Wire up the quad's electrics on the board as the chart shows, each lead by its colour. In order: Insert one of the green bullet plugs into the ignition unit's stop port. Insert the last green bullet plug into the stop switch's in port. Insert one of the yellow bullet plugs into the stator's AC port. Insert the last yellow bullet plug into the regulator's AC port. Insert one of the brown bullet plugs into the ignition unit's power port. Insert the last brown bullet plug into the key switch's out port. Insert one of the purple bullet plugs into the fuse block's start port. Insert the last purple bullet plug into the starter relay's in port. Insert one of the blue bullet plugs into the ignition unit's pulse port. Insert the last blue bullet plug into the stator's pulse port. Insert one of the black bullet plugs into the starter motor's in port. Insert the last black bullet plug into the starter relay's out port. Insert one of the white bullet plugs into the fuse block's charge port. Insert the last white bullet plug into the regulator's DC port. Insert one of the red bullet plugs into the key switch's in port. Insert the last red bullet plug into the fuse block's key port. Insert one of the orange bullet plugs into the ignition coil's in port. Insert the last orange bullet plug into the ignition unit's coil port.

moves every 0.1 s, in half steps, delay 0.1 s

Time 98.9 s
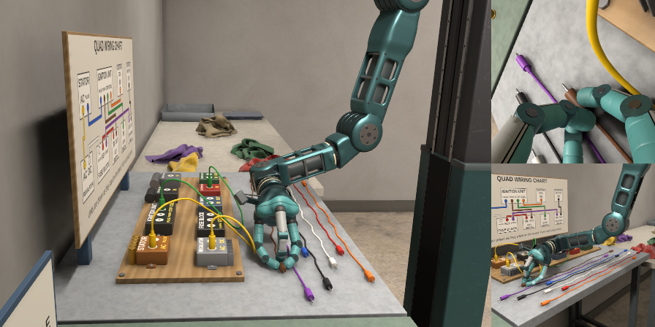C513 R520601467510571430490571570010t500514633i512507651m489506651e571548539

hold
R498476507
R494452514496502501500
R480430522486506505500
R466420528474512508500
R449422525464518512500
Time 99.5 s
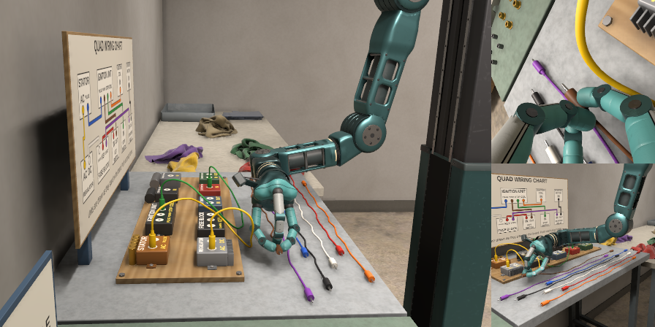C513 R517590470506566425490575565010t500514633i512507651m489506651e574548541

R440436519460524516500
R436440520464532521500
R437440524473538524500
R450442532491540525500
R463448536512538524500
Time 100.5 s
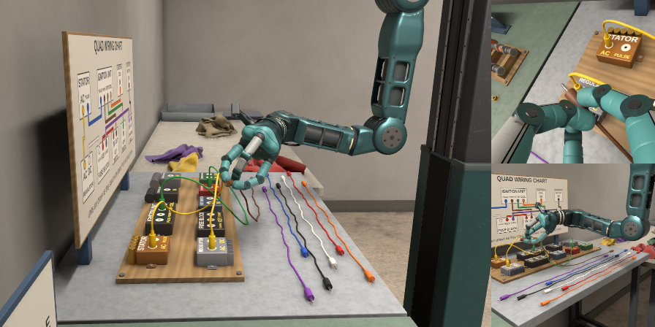C513 R495564485446558438490568573010t500514633i512507651m489506651e588550545

R480494517552508519500
R479496515552504519500
R474500517552500516500
R471500517552498516500
R469502516552494516500
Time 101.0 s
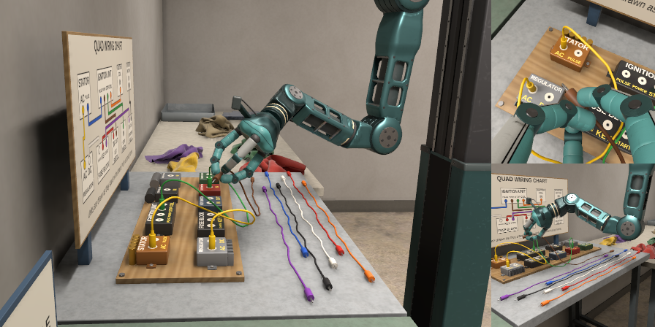C513 R488563490433569471485526595010t500514633i512507651m489506651e584550544

R467502518554492515500
R464500521552490514500
R463498522552486511500
R461500523552484508500
R461498523554482506500
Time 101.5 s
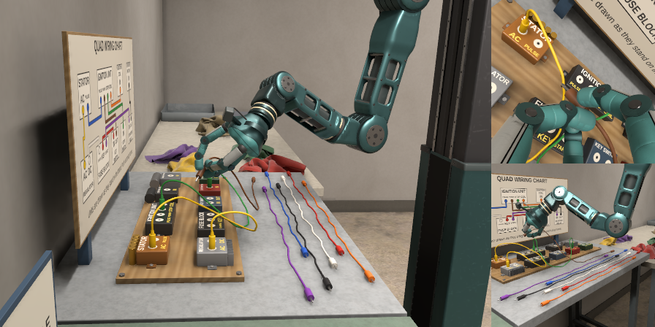C513 R479563496426567496475478594010t500514633i512507651m489506651e574548539

R461498523552482505500
R459496523551482501500
R457496525550480499500
R457496528551480498500
R459496529551480495500
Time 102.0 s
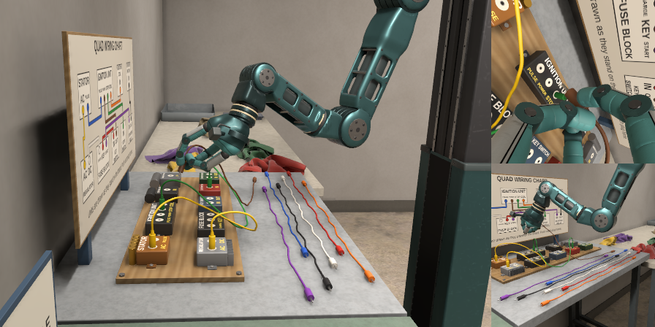C513 R468562503423563514462438569010t500514633i512507651m489506651e561544532

R459498526551478492500
R461504526548478489500
R464528526544480485500
R467552524538482482500
R477574517523488481500
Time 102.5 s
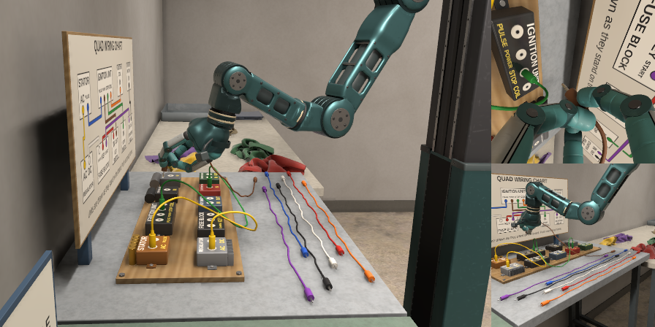C513 R458566510425561526446421529010t500514633i512507651m489506651e550538527

R487584510506494483500
R494574506497498486500
R499554501496500490500
R500528500497500494500
hold
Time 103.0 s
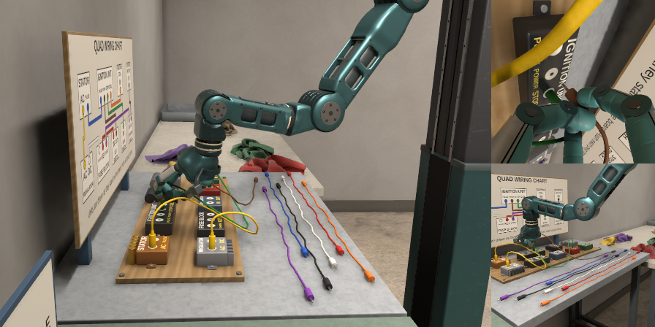C513 R455583512432569526435427523010t500514633i512507651m489506651e544534526

hold
hold
R500500500
R500504500
R500510500
R499514501503500500500
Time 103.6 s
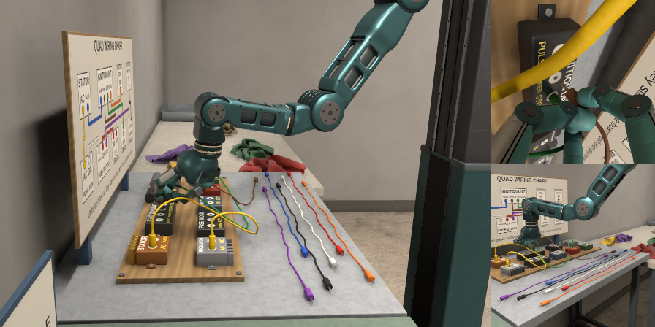C513 R455584512432569526435428523010t500514633i512507651m489506651e544534527

R499514501
R500510500
R501508499
R501510499
R500510500
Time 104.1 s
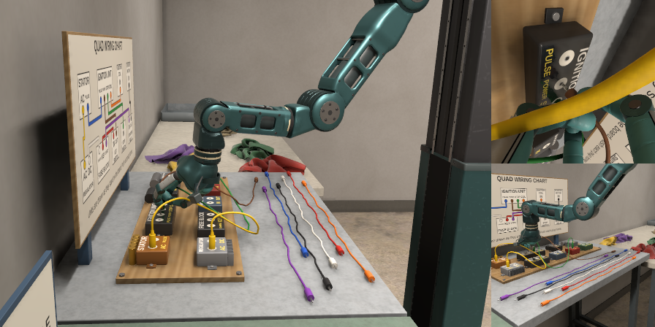C513 R455587512432569526435427522010t500514633i512507651m489506651e544534526

R500510500
R500512500
R500512500
hold
hold
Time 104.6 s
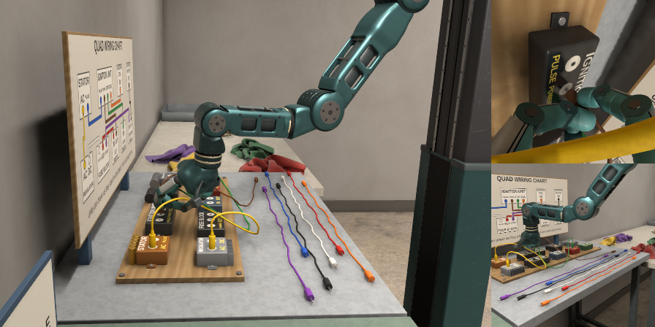C513 R455589512432569527435427522010t500514633i511507651m489506651e544534526

hold
Ri508505500m492505500
Ri510506498m490506498
Rt500500499i510506498m490506498
Ri505503500m495503500
Rt500501498i498499502m501499502
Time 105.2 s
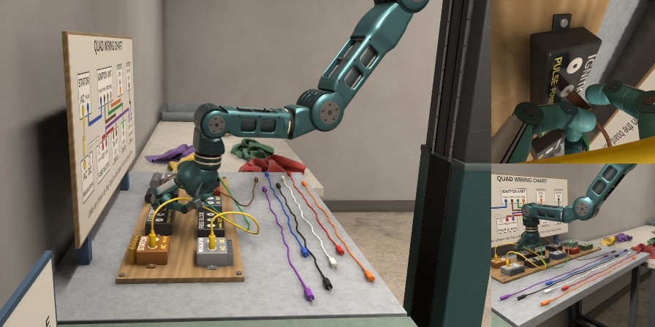C513 R455590512433569526435428522024t500514632i521512649m480512649e544534526

Rt500501497i496497502m504498502
Ri495497502m504497502
R500500500m503498501
Ri498499501m502499501
hold
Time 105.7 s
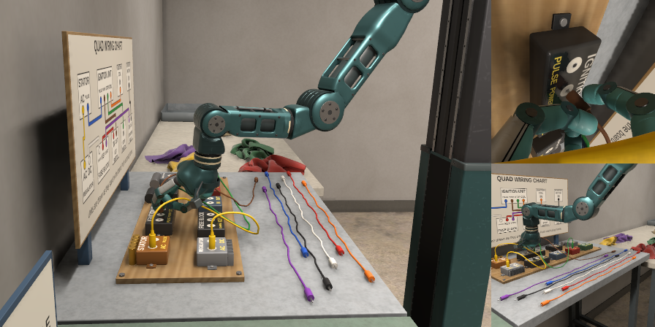C513 R455590512432569526435428522018t500515629i516509652m484509652e544534526

hold
R500490500499500501500t500500501
R499480501
R497476503499500501500t500500501
R494480503499500501500t500500501
R494488503499500501500t500499501
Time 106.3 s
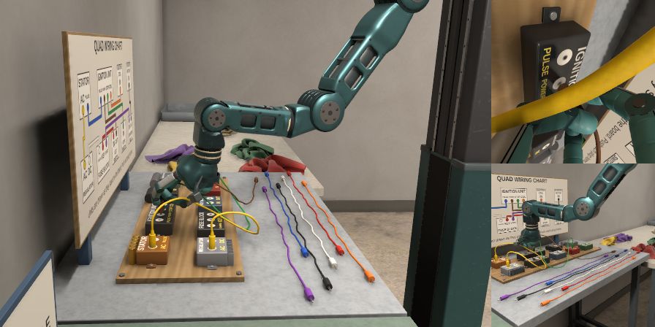C513 R455587512432569526435427522017t500515630i516509652m484509652e544534527

R496492501499500501500t500499501
R499496501t500500502
Rt500500502
hold
hold
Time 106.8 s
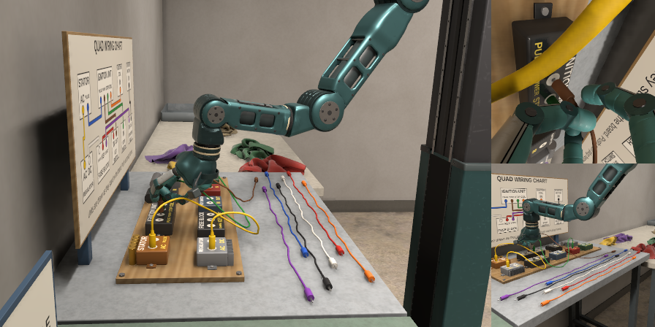C513 R454585513431568525436427523017t500514633i516509652m485509652e544534527

Rt500501498i491495500m510494499
Rt500501497i483490492m517490492
Ri484491491
Ri485491489m517490487
Ri481489486m519489486
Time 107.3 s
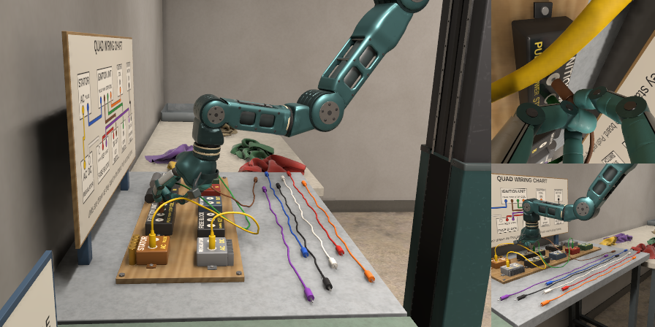C513 R454585513431568525436427523006t500515631i508505651m492505651e544534527

Ri481489486m519489486
hold
hold
hold
hold
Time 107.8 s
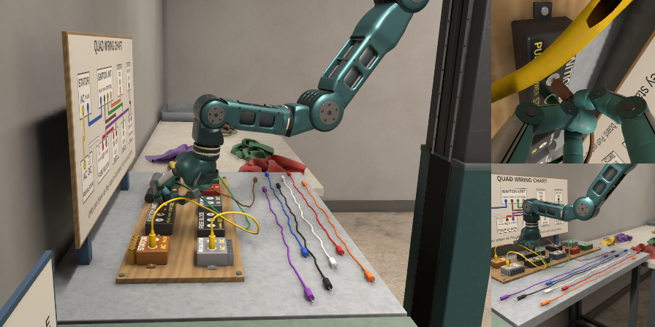C513 R454585513431568525436427523005t500515631i508505650m492505650e544534527

hold
hold
R503498500
hold
hold
hold
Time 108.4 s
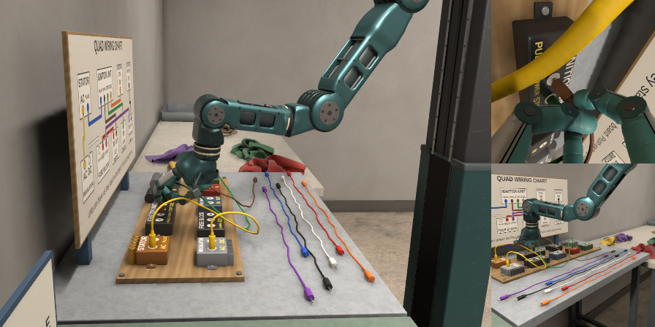C513 R454585513431568525436427523005t500515630i508505650m492505650e544534527

R499502501
R496508501
R497514503
R500520503499500499500
R501524501
